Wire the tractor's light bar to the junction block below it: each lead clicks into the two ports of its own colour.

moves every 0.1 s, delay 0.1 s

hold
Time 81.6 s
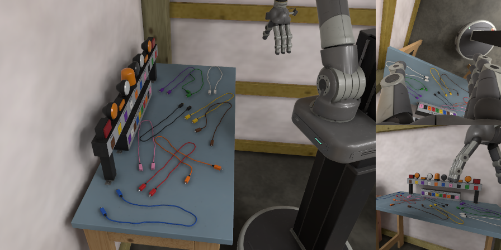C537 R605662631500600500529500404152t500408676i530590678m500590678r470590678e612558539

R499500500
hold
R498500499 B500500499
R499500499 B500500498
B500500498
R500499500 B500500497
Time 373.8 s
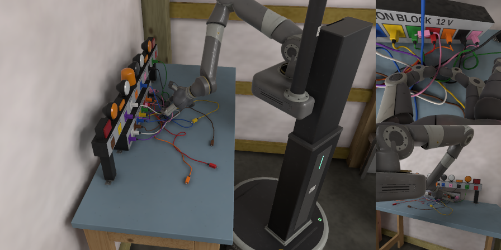C537 R470727584430563532529484594005t500483658i530625657m500511661r470624657e544605616

Rt500505499m500494499
Rm500494499
Rt500502499m500498499
Rt500502498i500499501m500495497r500499501
Rt500504497i500494505m500492495r500496504
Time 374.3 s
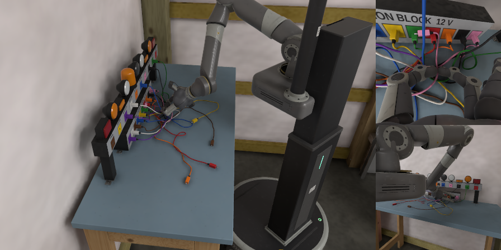C537 R470727584430563532529484594000t500485659i530625657m500508662r470624657e544605616

Rt500506497i500493506m500490494r500493506
Ri500492506r500492506
Ri500492506r500492506
R500498500t500506497i500492506m500489494r500492506
R500495500i500492505r500492505
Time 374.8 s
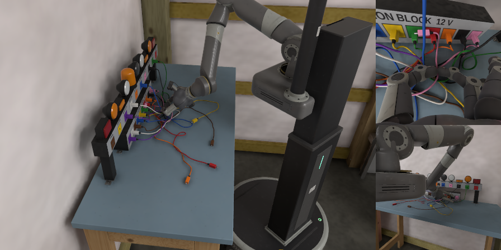C537 R470727584430563532529484594000t500486658i530615664m500507660r470615664e544605616

R500489501i500492505r500492505
R501484501i500492505r500492505
R502479501i500492505r500492505
R502475501i500492505r500492505
R503474502i500491504r500491504
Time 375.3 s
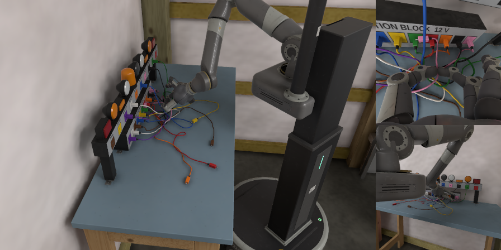C537 R470718585430563533529484594000t500486658i530603672m500506660r470604672e548595615

R505474502r500493504
R508473503i500495502r500495502e519473498
R511473503
R514474504
R516475504
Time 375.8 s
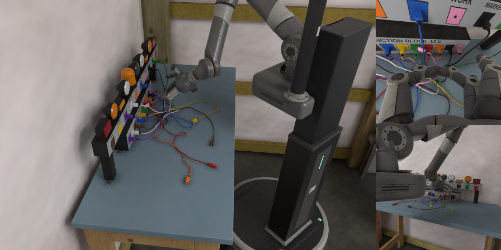C537 R475704586430563532529484594000t500486658i530595676m500506660r470595676e559579612

R518479506
R520485509
R522492510
R524498511e520493508
R524502512e519498511
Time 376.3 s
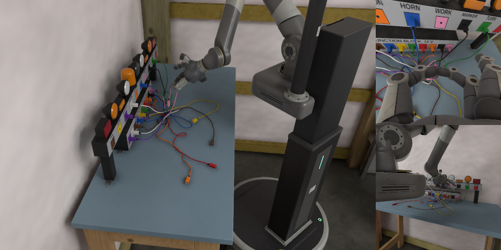C537 R486695590430563532529484594000t500486658i530595676m500506660r470595676e571570612

R517502510e513499508
R507501505
hold
hold
R500500500
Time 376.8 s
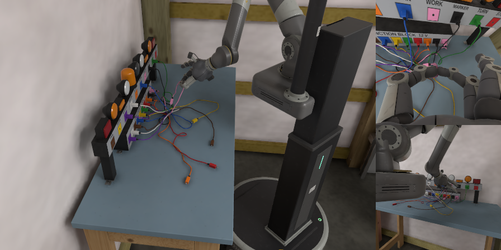C537 R492696594430563532529484594000t500486658i530595676m500506660r470595676e574570614

hold
R500500501499502500500
R500500502499505500500
R501500503500511499500
R501501505500517499500
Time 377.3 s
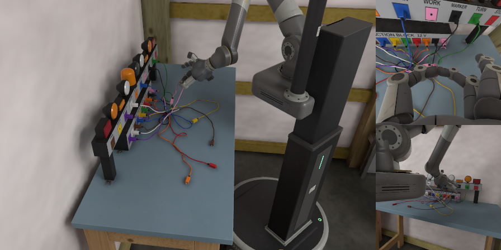C537 R492696594432564536535485593000t500486658i530595676m500506660r470595676e571570612

R501501507501522500500
R501501509501527500500
R502502509500530500500e467506477
R503503508500530499500e470508478
R506504507501530499500e471510478
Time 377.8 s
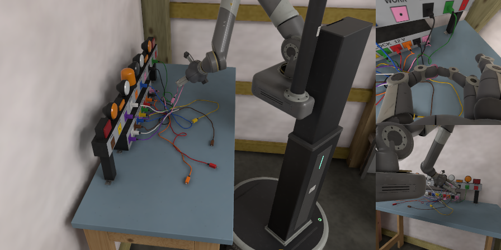C537 R493697600456564563573485566000t500486658i530595676m500506660r470595676e556572601

R508506507501531499500
R509508506500531500500
R510509506500530500500e477514485
R511509506501530499500e479516489
R511509506500530499500e481517491
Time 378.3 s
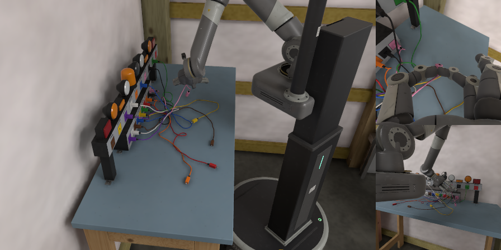C537 R499701604498564577598485516000t500486658i530595676m500506660r470595676e542579592

R509509505500526500500e486514493
R509507504500522500500e489512496
R507505503500517499500
R504503502500511500500
R502502502500505500500
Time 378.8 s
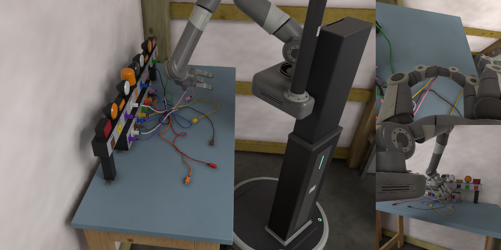C537 R504705605530564571595484474000t500486658i530595676m500506660r470595676e537585589

hold
R501500501
hold
hold
hold
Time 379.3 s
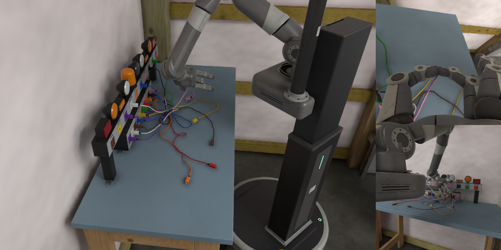C537 R505705606532564570594484471000t500486658i530595676m500506660r470595676e537585589

hold
hold
hold
hold
hold
Rt500507496
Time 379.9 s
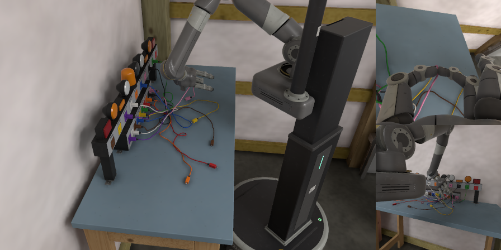C537 R505705606532564570594484471000t500486658i530595676m500507661r470595676e537585589

hold
hold
hold
hold
R501502500
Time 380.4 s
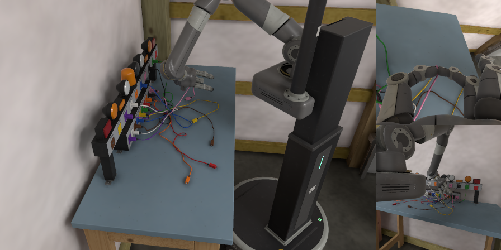C537 R505705606532564570594484471000t500486658i530595676m500507661r470595676e537585589

R503505500
R505510500500501500500
R506514499
R508518497500501500500
R509520495500501500500e493513501
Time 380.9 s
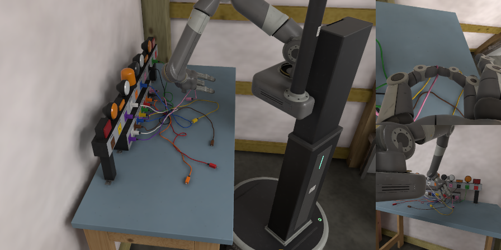C537 R507710606533564570594484470000t500486658i530595676m500507661r470595676e535589589

R510520493500502501500e492514501
R510519491500503500500e491514499
R509519489500504500500e491514496
R508519488500505500500e491515495
R504518488500506500500e490516495
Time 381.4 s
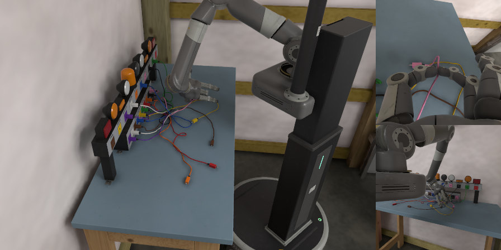C537 R512722601537563568592484465000t500486658i530595676m500507661r470595676e530597588

R500518487500507500500e489518494
R498516488500507500500
R497513490500506500500
R498509493499505500500
R499506495499503501500t500506497m500490494
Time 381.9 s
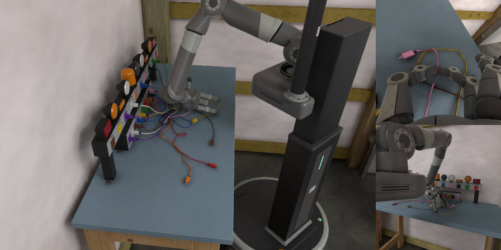C537 R512730595545563564587484454000t500486658i530595676m500507661r470595676e525605585

hold
R499504495m500489493
R499503495501503503500
hold
hold
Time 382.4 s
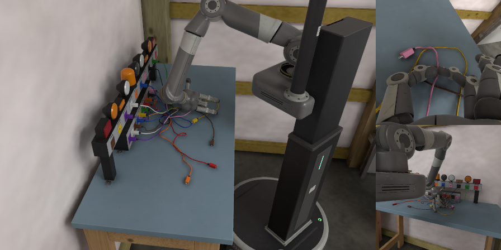C537 R512731595547563562587481454000t500486658i530595676m500507661r470595676e525606585

hold
R500500500500500500500
hold
hold
hold
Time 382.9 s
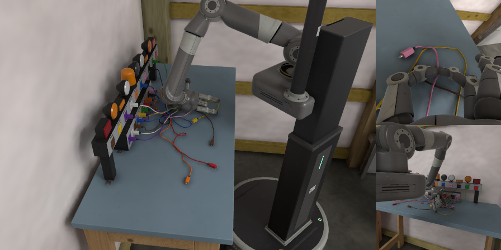C537 R512731594547562563587480455000t500486658i530595676m500507661r470595676e525606585

hold
hold
R500500500500500500500
hold
hold
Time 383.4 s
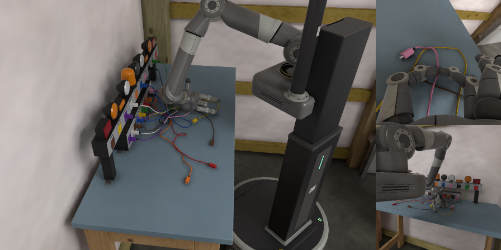C537 R512730594547563563587480455000t500486658i530595676m500507661r470595676e525606585

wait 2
Rt500502498i500507497m500496496r500506497
Rt500491499i500520489m500510498r500509495
Rt500484500m500521499r500521488
Rt500482501i500519487m500522500r500522486
Ri500515488r500519487
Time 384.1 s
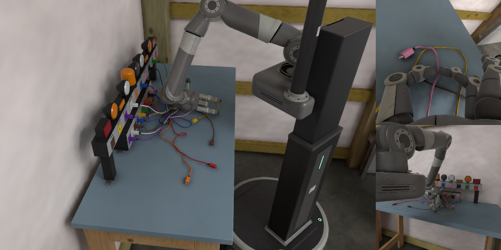C537 R512731594547563563587480455018t500477657i530612667m500519659r470608669e525606585

Ri500511491r500511492
Rt500498500m500502500r500507495
hold
hold
Rr500501499
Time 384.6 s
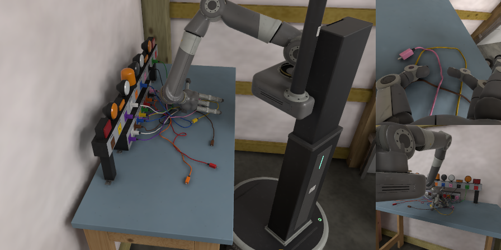C537 R512731595547563563587481455038t500468658i530624657m500530660r470623658e525606585

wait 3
R499497498t500505500m500495500
R498493497500498501500
R497485500501496502500m500495500
R495479505501493502500t500503500m500495500
R491476511500486502500t500502500m500495500
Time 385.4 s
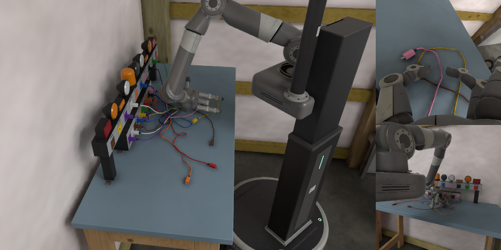C537 R511726594542563565589483459029t500473658i530624657m500525660r470623658e527600584

R488477516500480501500t500502500e515477509
R488480519500476501500t500503500e516480514
R488485521501472500500t500500499r500501499e517481516
R489490519501470500500t500502498i500497503m500495498r500499500e518484518
R492494517500470500500t500500499i500500501m500499500r500501499e520487521
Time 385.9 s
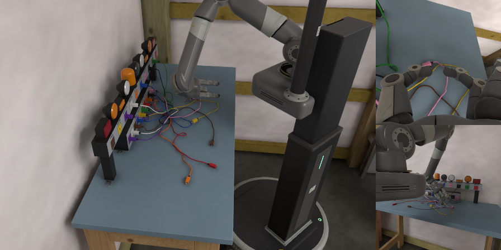C537 R503715604509563577599484501022t500475658i530624657m500521660r470623659e536589592

R494496516500471500500t500502499i500497503m500496498r500501499e522488524
R496498514500471501500t500500501i500501499m500501501r500505496e523490526
R497500513500470501500t500502501m500502501e526492529
R498501513500470500500i500503497e529494531
R500503510499472500500e531496531
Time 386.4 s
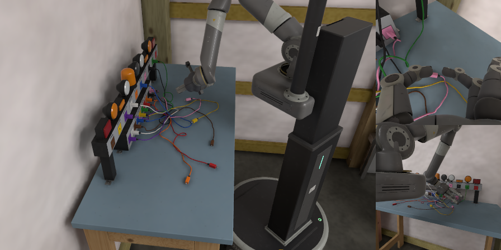C537 R499714612466563570582484555020t500476658i530622659m500519660r470624658e549584607

R502505507499472500500e532498531
R504507504500473501500i500504496e531501530
R506508502500475501500
R507510502499475500500e535506530
R507510502499475500500e546511537
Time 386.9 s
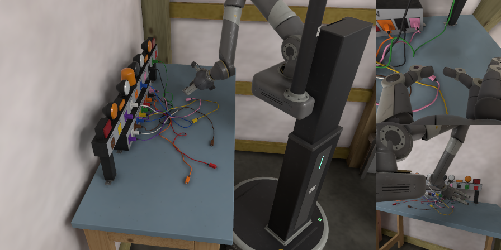C537 R500717614437563544545483588019t500477658i530622659m500520660r470625657e566584622

R508510502499475501500e555516539
R508510501499475501500e559518536
R507510501499474500500e562519531
R506510502499474500500e562521526
R507510503499475500500e562526522
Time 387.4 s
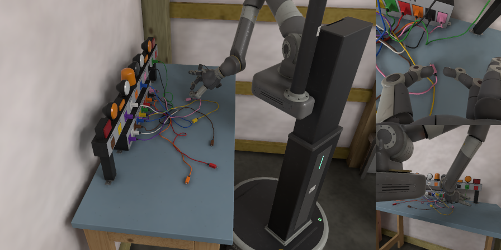C537 R503722613424564509499484599019t500477658i530622659m500520660r470625657e596594640

R506508503499480500500e551525516
R504506502499486500500e534519510
R502504502500493500500
R501502502500498500500
hold
